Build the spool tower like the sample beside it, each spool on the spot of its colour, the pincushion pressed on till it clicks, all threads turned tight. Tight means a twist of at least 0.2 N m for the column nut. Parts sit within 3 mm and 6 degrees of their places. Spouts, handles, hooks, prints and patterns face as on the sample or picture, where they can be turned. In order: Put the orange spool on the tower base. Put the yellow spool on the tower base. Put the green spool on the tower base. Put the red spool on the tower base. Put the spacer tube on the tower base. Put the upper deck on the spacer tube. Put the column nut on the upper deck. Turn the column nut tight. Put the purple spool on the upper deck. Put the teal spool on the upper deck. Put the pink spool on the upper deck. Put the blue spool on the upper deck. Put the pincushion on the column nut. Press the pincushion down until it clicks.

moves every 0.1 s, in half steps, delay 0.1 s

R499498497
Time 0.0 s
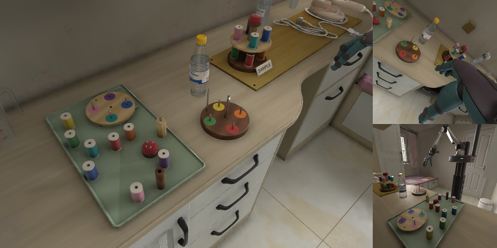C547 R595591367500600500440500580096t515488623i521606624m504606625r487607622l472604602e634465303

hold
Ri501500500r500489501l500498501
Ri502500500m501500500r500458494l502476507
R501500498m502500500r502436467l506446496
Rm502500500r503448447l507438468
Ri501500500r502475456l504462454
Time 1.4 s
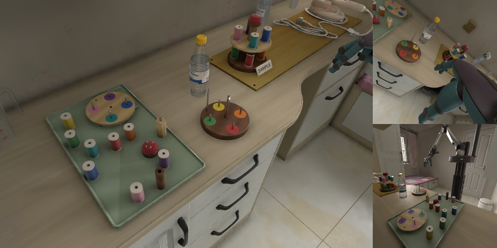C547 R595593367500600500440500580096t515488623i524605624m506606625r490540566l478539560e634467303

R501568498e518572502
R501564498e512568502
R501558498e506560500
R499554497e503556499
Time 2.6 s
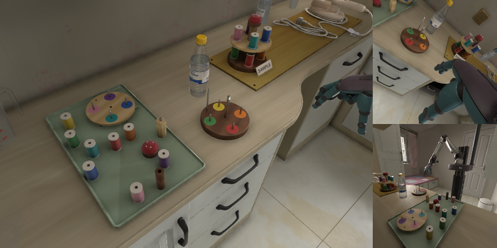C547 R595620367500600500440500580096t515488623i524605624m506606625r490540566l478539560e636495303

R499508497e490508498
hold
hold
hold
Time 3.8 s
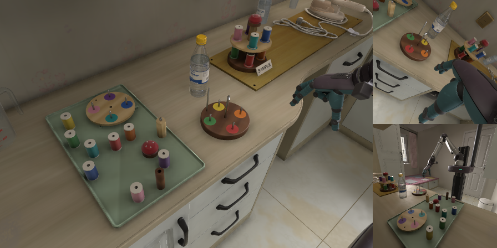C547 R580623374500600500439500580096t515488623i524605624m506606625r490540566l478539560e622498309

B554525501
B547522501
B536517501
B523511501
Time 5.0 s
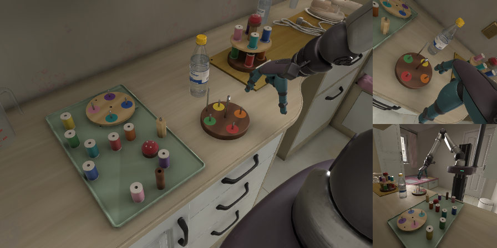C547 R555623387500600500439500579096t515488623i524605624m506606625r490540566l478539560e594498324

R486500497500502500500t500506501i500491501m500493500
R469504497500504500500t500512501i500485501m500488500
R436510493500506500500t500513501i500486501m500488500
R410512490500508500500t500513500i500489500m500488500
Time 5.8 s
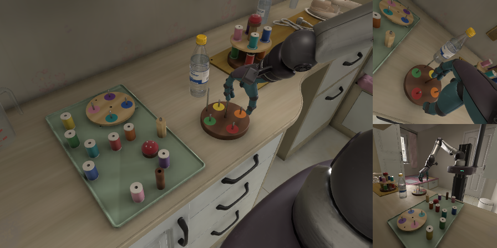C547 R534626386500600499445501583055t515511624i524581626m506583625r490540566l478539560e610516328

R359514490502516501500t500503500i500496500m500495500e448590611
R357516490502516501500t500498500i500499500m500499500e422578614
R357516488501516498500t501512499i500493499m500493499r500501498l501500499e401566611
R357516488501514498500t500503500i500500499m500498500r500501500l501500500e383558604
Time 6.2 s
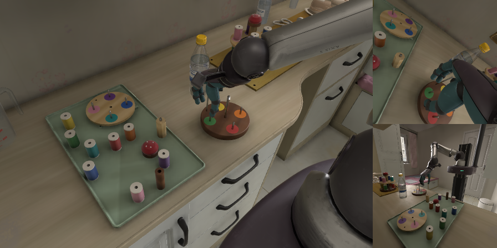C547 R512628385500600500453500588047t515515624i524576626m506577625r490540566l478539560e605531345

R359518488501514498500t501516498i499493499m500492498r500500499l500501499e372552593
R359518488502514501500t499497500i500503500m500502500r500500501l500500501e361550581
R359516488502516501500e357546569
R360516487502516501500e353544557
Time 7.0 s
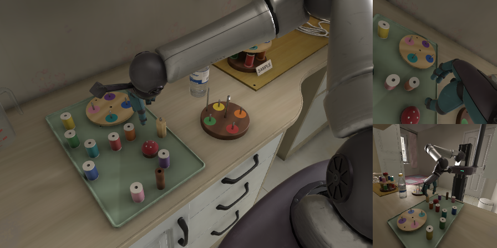C547 R468634382500600500467500594042t515518624i524575625m506576625r490540566l479539560e562547369

R462504494e454514504
hold
hold
hold
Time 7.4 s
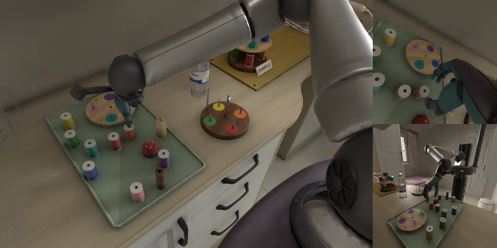C547 R461635381501600500470500595042t515518624i524575625m506576625r490540566l479539560e552549370

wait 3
R503496499
hold
hold
R503498499
hold
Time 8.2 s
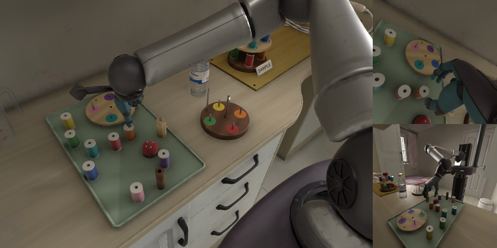C547 R461635381500600500470500595042t515518624i524575625m506576625r490540566l479539560e552549370

hold
R501510498
R501522498
R501544498
R501558498t500506500i500495500m500495500e490540505
R501558498t500512500i500489500m500489500
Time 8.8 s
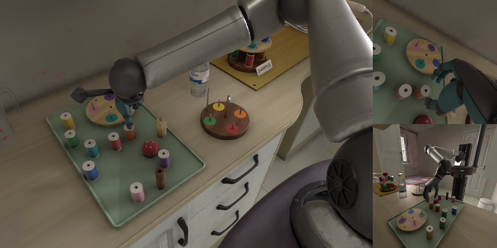C547 R461638381500600500470500595042t515518624i524575625m506576625r490540566l479539560e552551370

R499548497i500489500m500489500
R501528498m500492500
Rt501503499i500500499m500499499r500500499l500500499
Rt501509497i499498499m500497498r500500497l501500497
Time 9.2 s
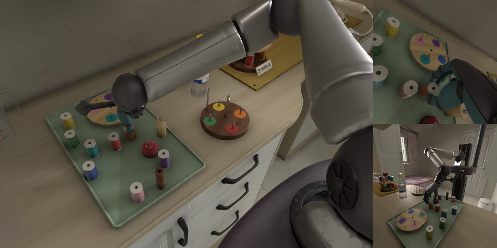C547 R461646381500600500470500595023t515528624i524565625m506566625r490540566l479539560e550556371

Rt502515495i499495498m500494497
Rr500500497l501501497
Rt501513497i499493499m500492498r500500497l501500497
R501492498t500512497
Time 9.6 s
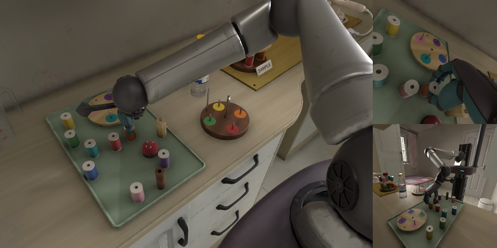C547 R461647381500600500470500595021t516531623i523566624m506567625r490540563l479539557e550556371

R503478499r500500497l500500498
R504452500t500513496r500500497l500500498
R512420502e525452495
R528398506m500493497r500501497l500501498e548436490
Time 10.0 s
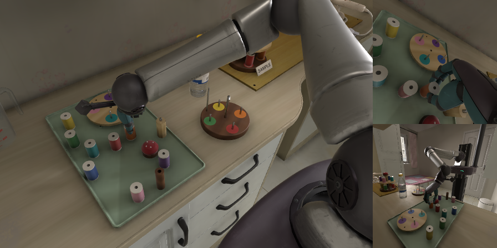C547 R461644381500600500470500595020t515530624i523565625m506566625r490540560l479539554e551554370

R553388513e572428484
R582402522e598428477
R609426528e618440469
R627450532r500501499l500501499e628454460
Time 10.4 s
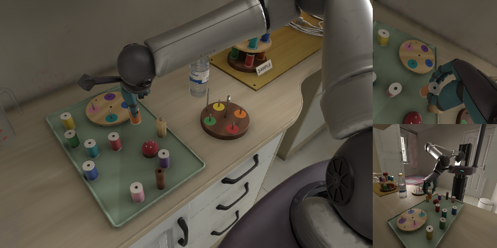C547 R467628383500600500470500595020t515530624i523565625m506566625r490541557l479540552e560544368

R637464534e636460450
R638470536e633464440
R639472534t500513496r499501499l500501499e630466431
R638472536e622468424
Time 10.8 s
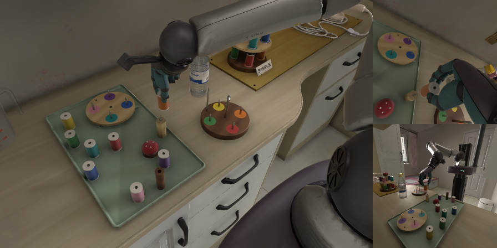C547 R488620388500600500470500595020t515530624i523565625m506566625r490542557l478541551e582536361

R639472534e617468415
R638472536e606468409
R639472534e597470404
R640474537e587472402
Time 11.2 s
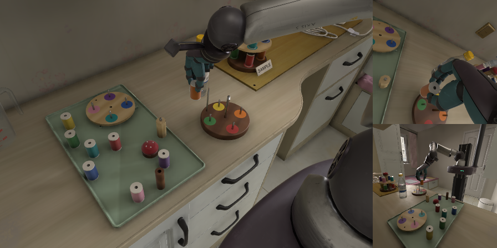C547 R510616394500600500470500595020t515530624i523565625m506566625r490542556l478542551e601531348

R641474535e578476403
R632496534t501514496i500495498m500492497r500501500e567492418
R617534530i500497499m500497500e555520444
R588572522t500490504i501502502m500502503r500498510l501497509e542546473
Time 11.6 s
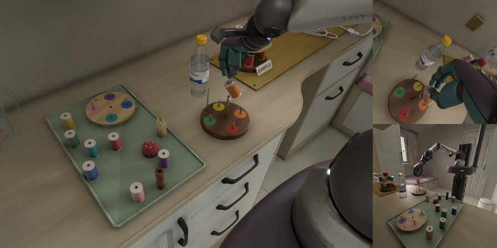C547 R533613400500600500470500595002t515542620i523559623m506559622r490543556l478542551e614527333

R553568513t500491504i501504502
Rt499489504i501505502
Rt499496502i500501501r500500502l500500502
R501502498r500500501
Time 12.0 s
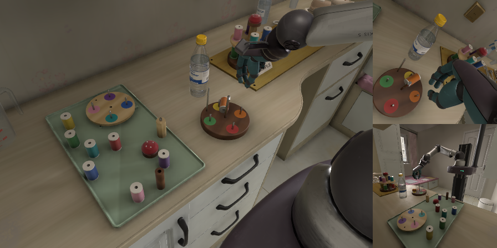C547 R544622403500600499470501595011t515535623i524562625m506561625r490540565l479539559e619533330

hold
hold
Rt500493501i500508502m500495496
Rt500478502i498523502m499484482
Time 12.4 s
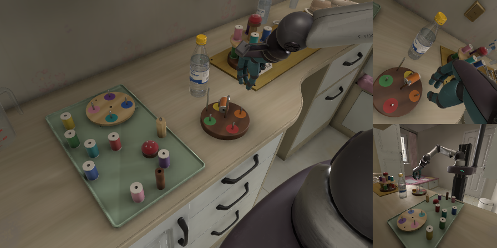C547 R544623403500600500470500595014t515533625i523561626m506561625r490540566l478539559e619534330

Rt500464500i496536500m499483465
Rt501463498i494534497m500488461
Ri495520496m501497472
Rt500487497i495510497m501501484
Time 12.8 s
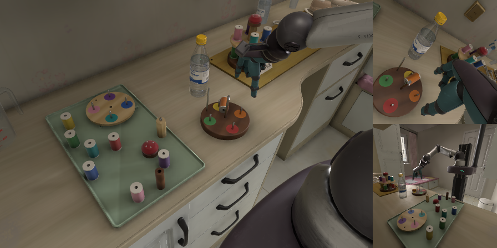C547 R544623403500600500470500595060t515496625i519600626m505542586r490540566l478539559e619534330

Rt500495499m500501493
Rm500501496
Rm500500498
Re491478501
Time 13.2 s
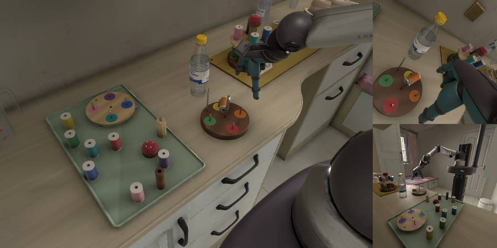C547 R544623403500600500470500595071t515488623i515604624m506544575r490540566l478539559e619534330

Re472450507
Re454424509
Re443414511
Re436414511
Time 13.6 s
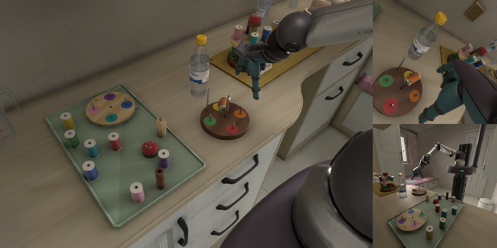C547 R544623403500600500470500595071t515488623i515604624m506544574r490540566l478539559e616528331

Re434420510
Re433426509
Rt500501500i500499500e431434508
R498498499499498502500t500511501i500488501e437446509
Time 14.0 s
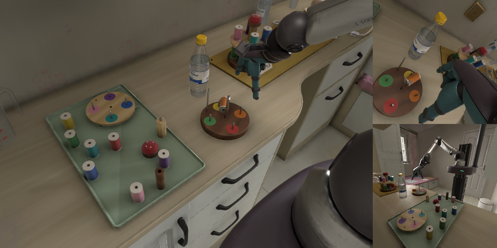C547 R544623403500600500470500595071t515488623i515604624m506544574r490540566l478539559e606515332

R499500502499494504500t500516501i500488501e450460509
R498506506497486508500t500515501i500490500e451468512
R497514509496478511500t500513500i500491499
R494518517495470513500t500513500i500490500e377456540
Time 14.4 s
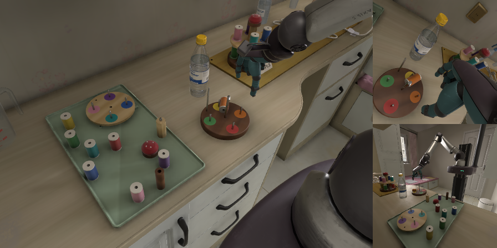C547 R544623404498600498466501594048t515504624i515590626m506544574r490540566l478539559e597507334

R493514525494464517500t500513500i500489500e357462552
R491512529493460519500t500502500i500498500e373486555
R494514528489458519500t500506499i500493499m500500499r500500499l501500499e420516554
R495520524487456519500t500502500i500495500m501500500r501500500l501500500e456540554
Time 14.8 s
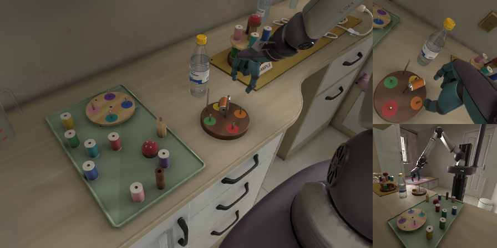C547 R542626408489599494448500585033t515515624i515581625m506544574r490540566l478539559e578502341

R495522524486456516500
R494522523486456516500t500503500i500496500
R491522524484458515500t500510499i501490499m500500498r500500498l500500498
R491522524484458515500t500501500i500501500m499500500r499500500l500500501
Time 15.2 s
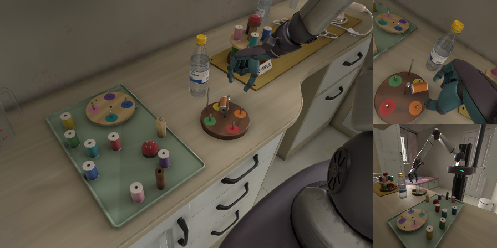C547 R541630412483597483429500570025t515519624i515574625m507544574r491540566l479539559e572509350

R491522524482458515500l500500501
R490524526481456512500
R490524526481456512500m500500501
R488522527481456510500t500499500
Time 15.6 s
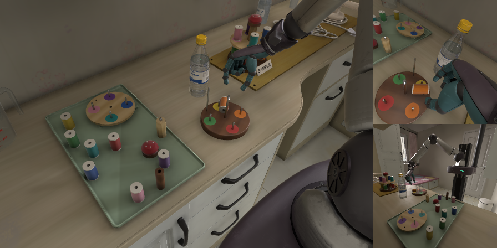C547 R539633416481593469414500551025t515519624i515575625m506544574r490540566l479539560e571522358

R488522526479458509500t500499500
R487524523480458508500
R483530517481462506500
R480536508484468503500
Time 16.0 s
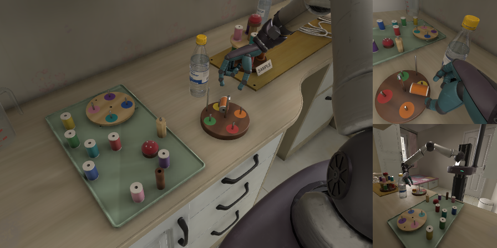C547 R537637420486588454404500529026t515519624i515576625m506543574r490540566l479539560e567540366

R481536495490480503500
R483530489
R489518490
R494508493500498500500
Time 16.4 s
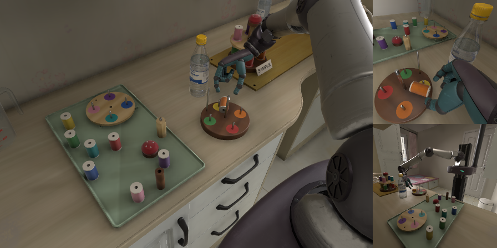C547 R535643420490585448402500518026t515518624i515576625m506543574r490540566l479539560e563555370

hold
hold
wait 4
R497496497
hold
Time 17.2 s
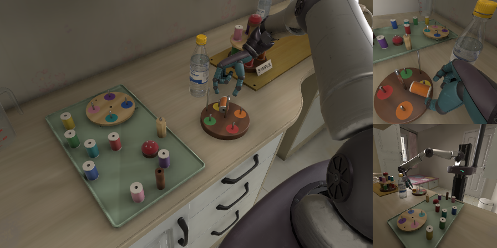C547 R534644420491585448402500517026t515518624i515576625m506543574r490540566l479539560e563556370

hold
hold
hold
R500504494
R500512489
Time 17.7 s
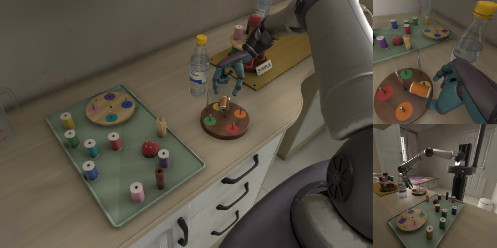C547 R534643419491585448402500517026t515518624i515576625m506543574r490540566l479539560e563555370

R499520485
R498526482500498500500
R498526482
R497522484
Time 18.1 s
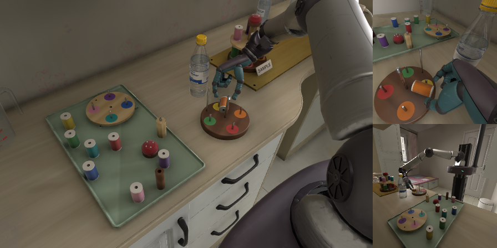C547 R534647418491585448401500517026t515518624i515576625m506543574r490540566l479539560e563556370

hold
hold
hold
R501500498t500506500i500494500
Rt500512500i500488500
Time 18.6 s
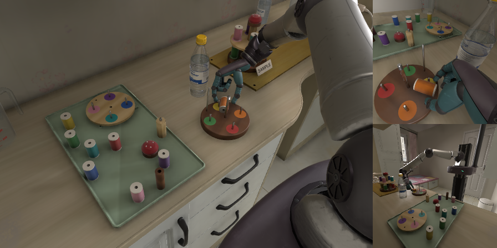C547 R533649416491585448401500517026t515518624i515576625m506543574r490540566l479539560e563557370

Ri500488500
Rt500504500i500494500
Rt501504499i501494498m500500499r500500499l500500499
Rt501511497i502488496m500500497r500500497l500500497
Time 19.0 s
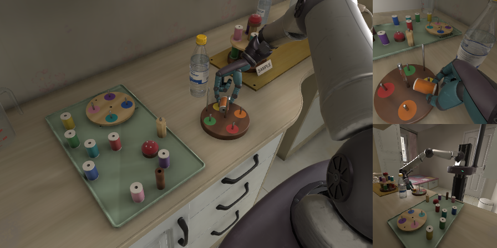C547 R533649416491585448401500517013t515527625i515566626m506543574r490540566l479539560e563557370

Rt501517495i502484495l501500497
Rm500500497r500500497
Rt501517495i502484495m500500497r500500497l501501497
Rm500500497
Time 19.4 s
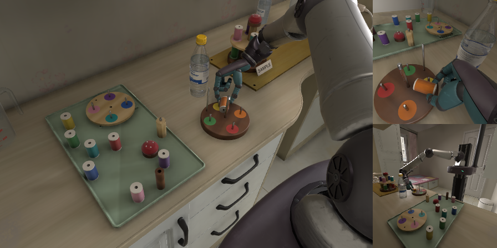C547 R533649416491585448401500517011t515528624i515565625m506544571r490540563l479539557e563557370

Rm500500497r500500497
Rm500500497r500501497l500500498
hold
R501492498502498501500m500500497r500501497l500500498
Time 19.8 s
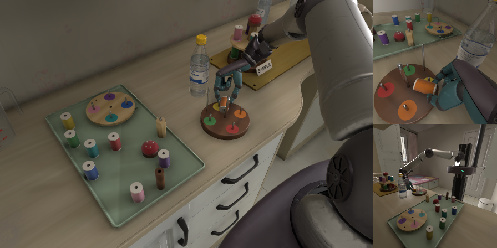C547 R533649416491585448401500517011t515529624i515565625m506544567r490541559l479540554e563557370

R501484498506498500500
R504470500512496502500m500500497r500501498l500501499
R506456500518494502500
R511444500525492503500
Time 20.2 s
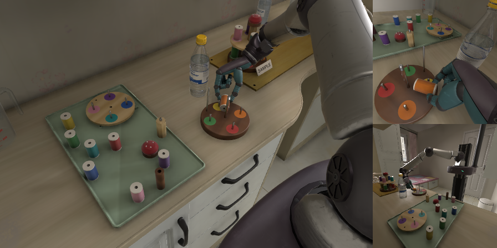C547 R534647417491587451401499515011t515529624i515565625m506544564r490542557l478541552e563554370

R513438500529490502500m500501499r500501499l500501499
R517442495535490502500
R517454489540486502500
R518466481542486503500e518412468
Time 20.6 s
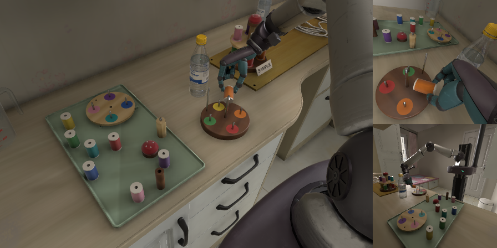C547 R536638417492593465401495509011t515529624i515565625m506545563r490543556l478542551e566541367

R519476477544484501500
R519482477546484502500
R522486476546484502500
R520486475545484504500
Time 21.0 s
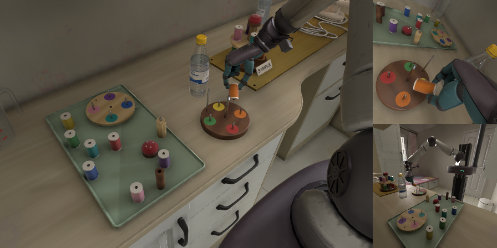C547 R539635415493599489400493499011t515529624i515565625m506545563r490543556l478542551e569527361

R522486476545484506500
R520488475547484507500
R522488476546484508500
R522488476545484510500
